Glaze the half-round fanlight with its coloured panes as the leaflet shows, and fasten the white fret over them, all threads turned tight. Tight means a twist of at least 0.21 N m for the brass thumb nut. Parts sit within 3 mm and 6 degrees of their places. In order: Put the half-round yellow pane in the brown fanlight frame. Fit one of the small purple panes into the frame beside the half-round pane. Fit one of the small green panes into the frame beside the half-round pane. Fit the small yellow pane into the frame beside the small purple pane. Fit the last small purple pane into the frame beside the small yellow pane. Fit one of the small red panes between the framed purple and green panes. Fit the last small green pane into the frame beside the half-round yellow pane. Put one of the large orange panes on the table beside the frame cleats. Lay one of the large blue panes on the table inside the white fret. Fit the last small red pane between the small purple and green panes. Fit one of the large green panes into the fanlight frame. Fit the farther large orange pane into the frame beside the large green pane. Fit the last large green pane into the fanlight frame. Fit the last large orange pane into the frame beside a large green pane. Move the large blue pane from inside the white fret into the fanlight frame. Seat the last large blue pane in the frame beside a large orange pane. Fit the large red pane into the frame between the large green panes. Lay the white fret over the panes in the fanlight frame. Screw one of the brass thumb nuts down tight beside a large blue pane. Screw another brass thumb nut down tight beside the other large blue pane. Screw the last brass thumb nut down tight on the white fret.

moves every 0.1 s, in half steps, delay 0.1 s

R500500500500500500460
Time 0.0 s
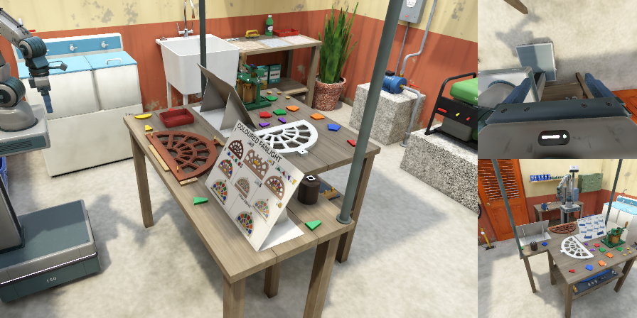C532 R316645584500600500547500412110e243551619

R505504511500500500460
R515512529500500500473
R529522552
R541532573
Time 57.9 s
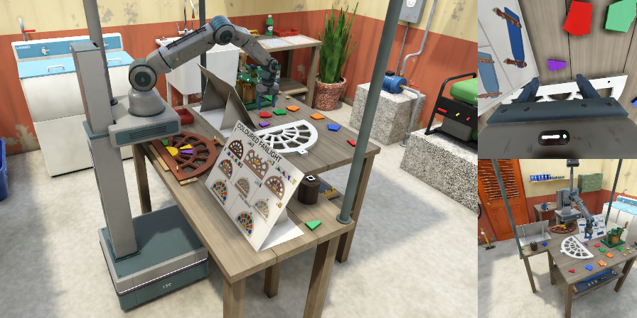C532 R542692690500600500589500545076e488581644

R501566502
R500552500
R500530500
hold
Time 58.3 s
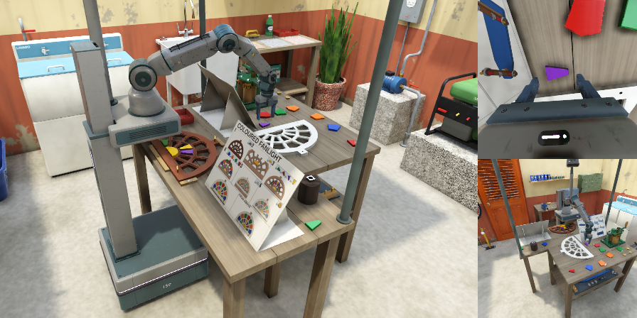C532 R542703690500600500589500545076e490588646

hold
R500498500
R500502500
R500512500
R501526502
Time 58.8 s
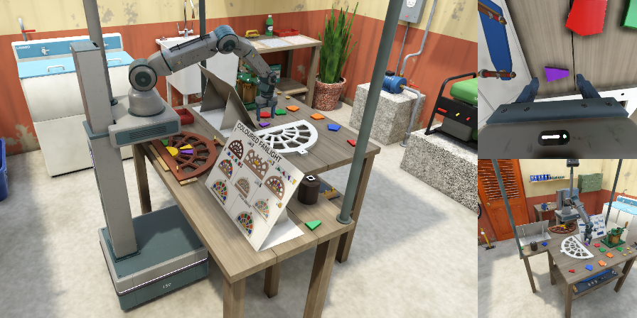C532 R542704690500600500589500545076e490588646

R501532502
R501532502
R500524500
R498518501
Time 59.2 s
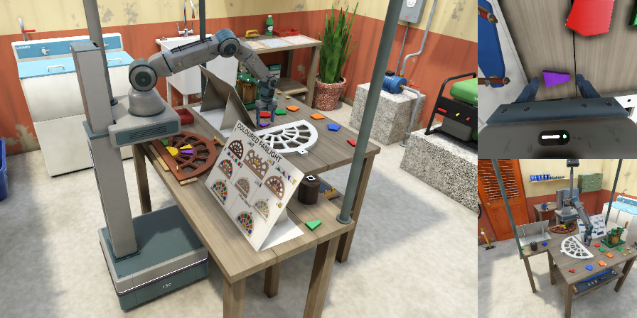C532 R542710690500600500589500545076e492593647

R500510500
hold
hold
R500500500500500500466
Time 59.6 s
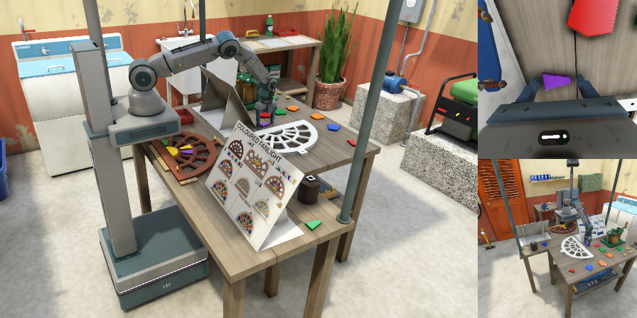C532 R542711690500600500589500545076e492594647

hold
hold
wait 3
R499478498
R499452498500504500500
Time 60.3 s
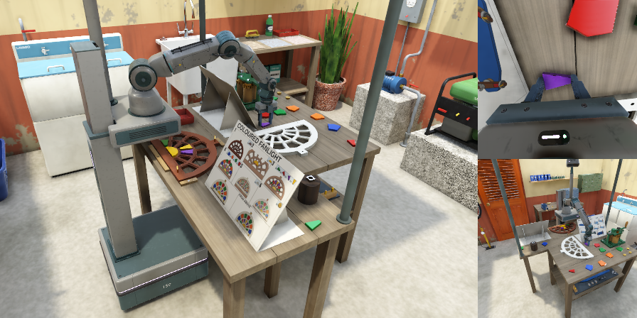C532 R542711690500600500589500545053e492593647

R500426500500516500500
R498414501500528500500
R498406501500540500500
R498404501500550500500
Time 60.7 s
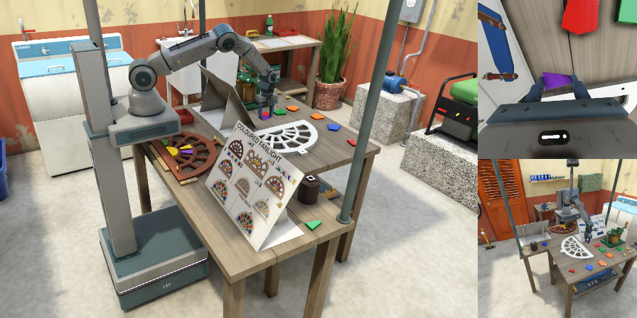C532 R542696690501600500595499533053e487581646

R498406501501556502500
R498408501501556502500
R500408500500556500500
R500408500500554500500
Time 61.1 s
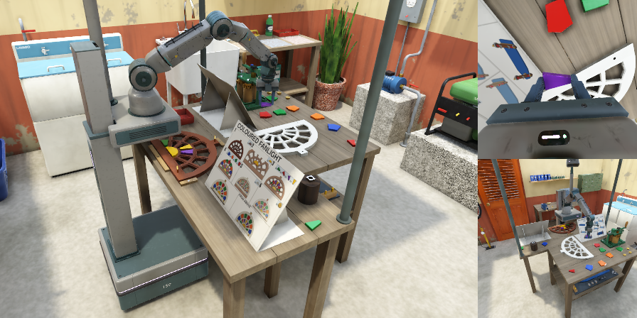C532 R542677690500600500600500494053e481569646

R498412501500548500500
R500416500501542502500
R500424500500534500500
R500436500500524500500
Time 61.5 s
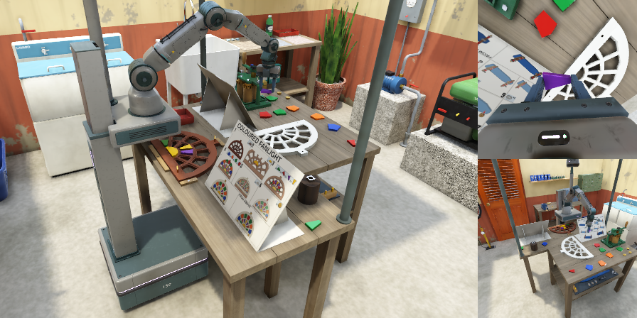C532 R542661690500600500594500465053e476563647

R498462501500514500500
hold
hold
hold
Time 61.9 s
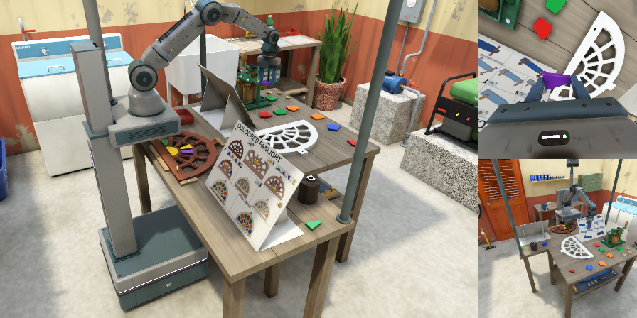C532 R542653690500600500589500454053e473560647

B499500499
B495500495
B486500488
B474500479
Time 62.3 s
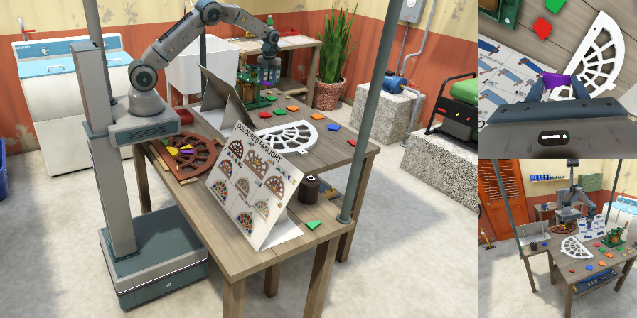C532 R542653689500600500589500453053e472560645

R498496494 B463501470
B454502461
B446502454
R499500498 B439503451
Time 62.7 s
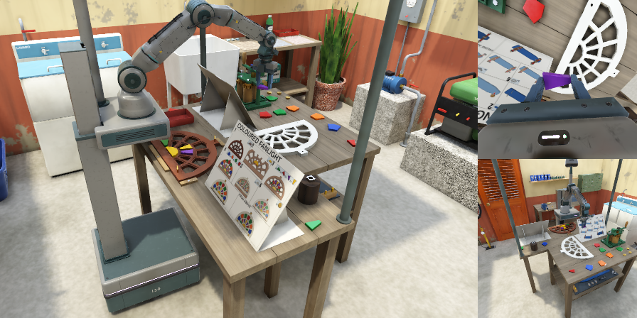C532 R535653667500600500584500446053e459560628

R498498499 B433503447
B429504443
B427504442
B428504441
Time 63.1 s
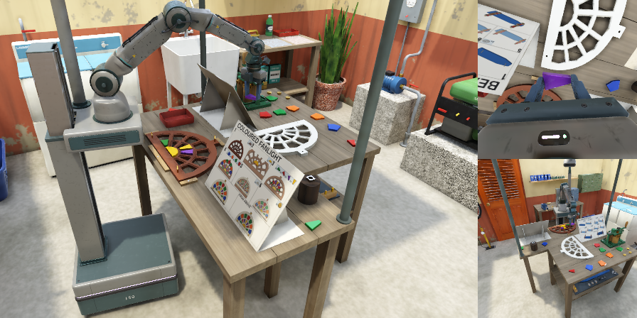C532 R516653632500600500575500433053e435560605

B430504444
B433504446
B437503451
B444503456
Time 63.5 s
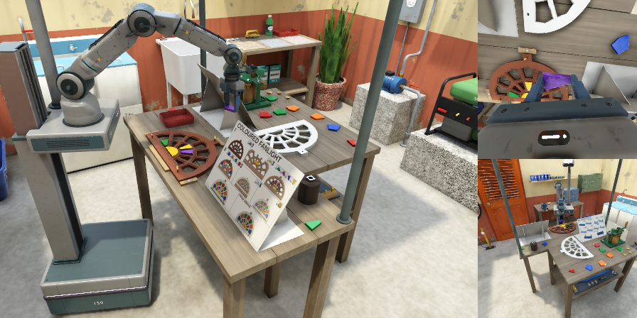C532 R495653603500600500564500423053e415560590

B453502463
B462501470
R502502501 B472501480
R501500504 B483501487
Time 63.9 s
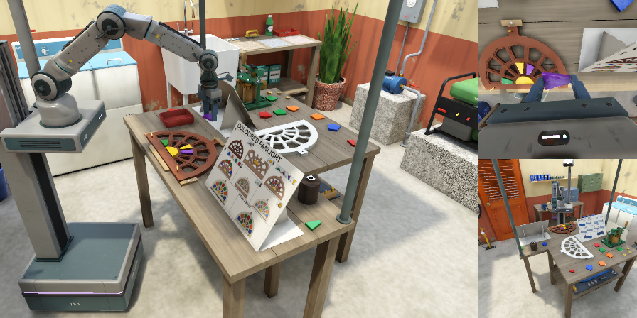C532 R474653581500600500555500416053e391560577

R503500503
hold
hold
hold
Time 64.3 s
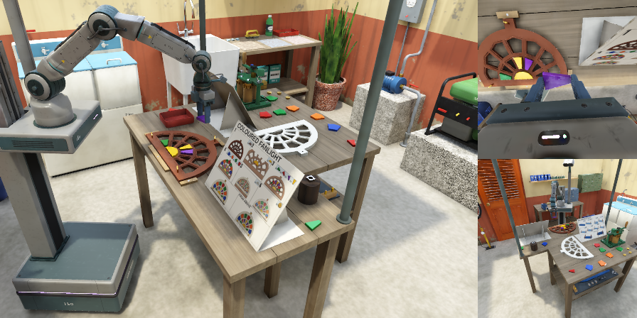C532 R472653580500600500554500416053e390560577

hold
R500500500
hold
hold
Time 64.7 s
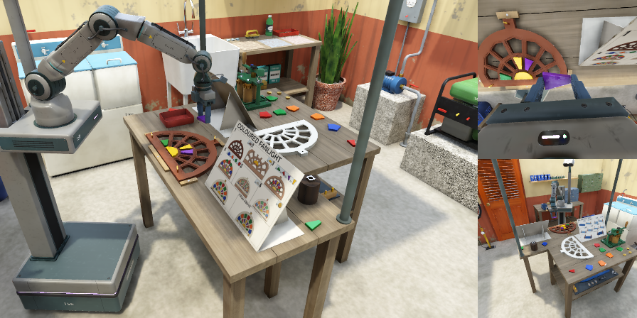C532 R472653580500600500553500415053e390560577

R489512512500506500500 B500500500
R479526527500512500500
R465540544500522500500
R460548554500532500500
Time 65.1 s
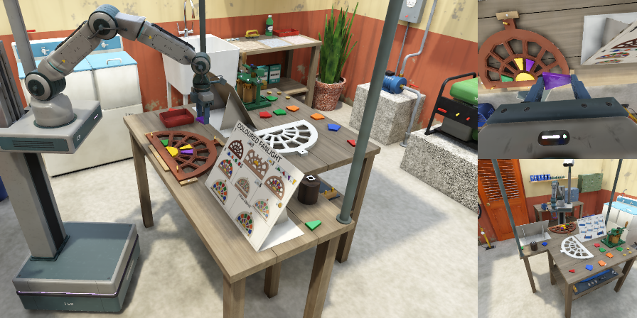C532 R469656583500600500548500413053e389558579

R454556560500542500500
R451558565500548500500
R451558565500550500500
R452556563502552499500
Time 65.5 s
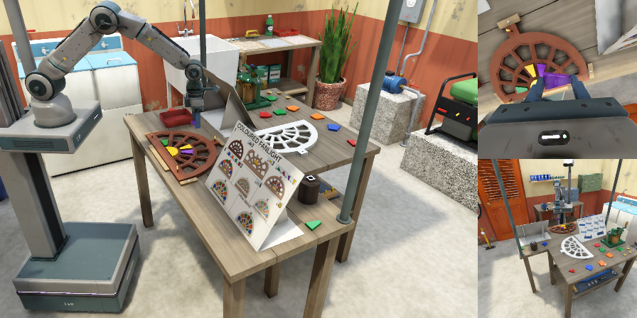C532 R459667595500600499520499402053e388557588

R454556560502554499500
R454556560500554500500
R452558563500552500500
R454560562500550500500
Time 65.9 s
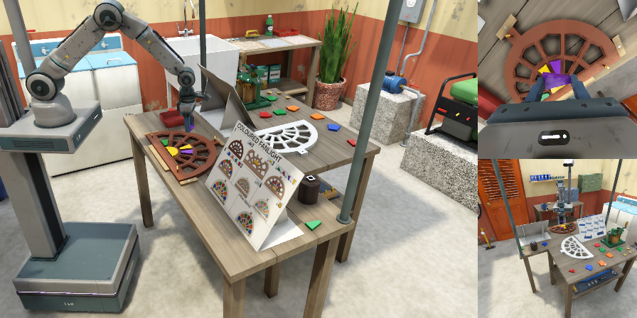C532 R450679608500600499483500402053e388558599

R456560555502546499500
R459562550502542501500
R467560542500534500500
R475558533500526500500
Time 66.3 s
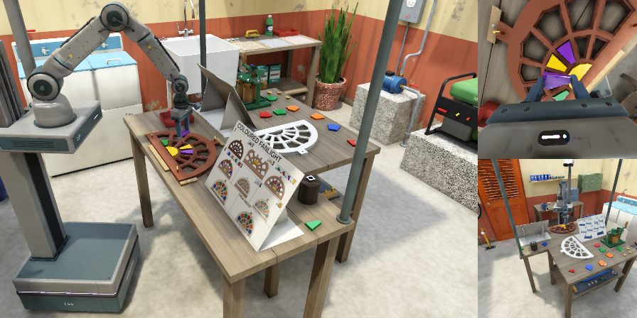C532 R442690617500600500455500411053e389561607

R484552522500514500500
R491544511500508500500
R497524505
R499508502
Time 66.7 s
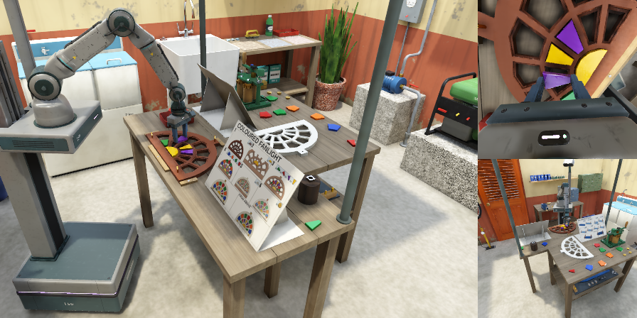C532 R438701622500600499444500417053e392567613

hold
hold
hold
R499504498
R501508496
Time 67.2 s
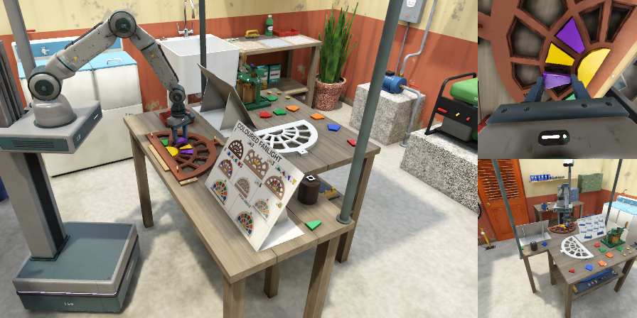C532 R438702623500600499444500417053e392568614

R501510496
R501510498502502499500
R499510498
R499512498
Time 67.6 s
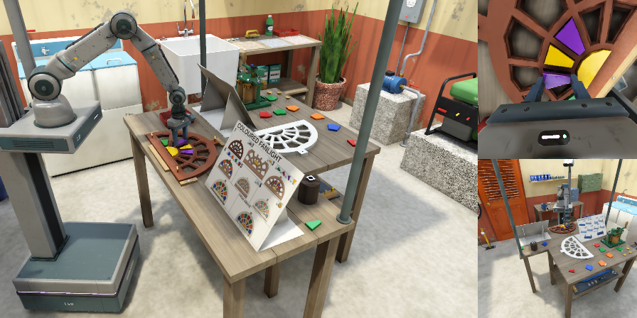C532 R438704622500600500443500418053e394569613

R499512498
R502510499
R502508499
R500506500500500500510
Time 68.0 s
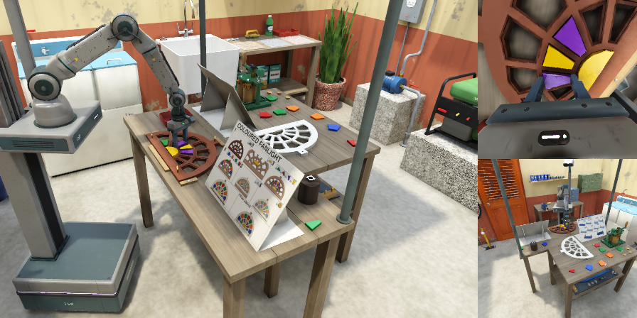C532 R438706622500600500443500418053e395571613

R500504500500500500506
hold
hold
hold
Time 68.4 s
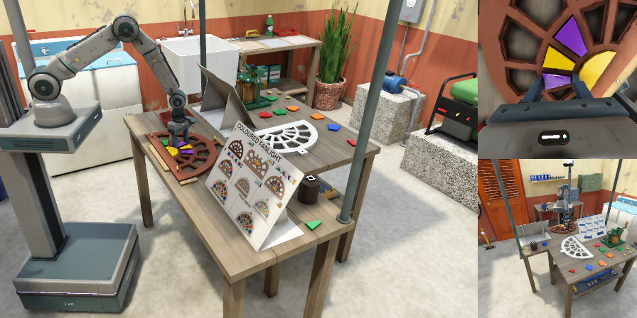C532 R438707622500600500443500418059e395571613

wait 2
R499478502500498500500
R497456509500496500500
R492440530500486500500
R485442553500476500517
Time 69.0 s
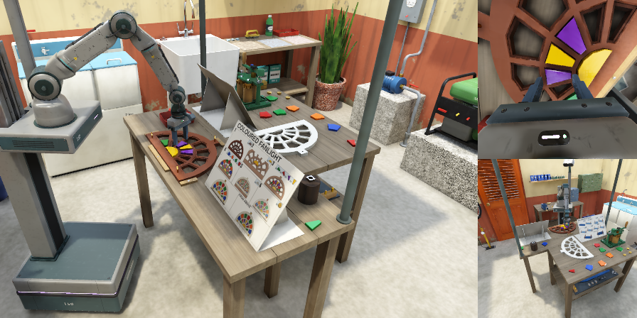C532 R437700624500600500446500416059e391566614

R480454579500464500500
R476470593498456501500
R476486597498452501500
R477496595500450500500
